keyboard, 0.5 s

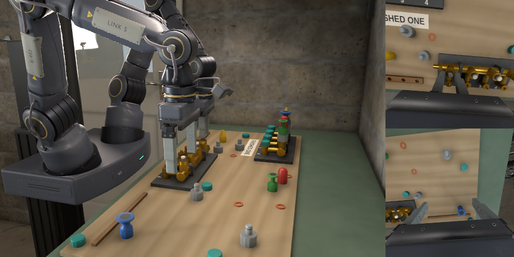R -28 251 669, 0 100 0, -32 0 -95, 110. L 30 332 1115, 0 100 0, -32 0 -95, 24. Base. Camera 447, -1 27 96, 100 3 0

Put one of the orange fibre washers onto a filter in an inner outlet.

L> d77 f21 w26 z17
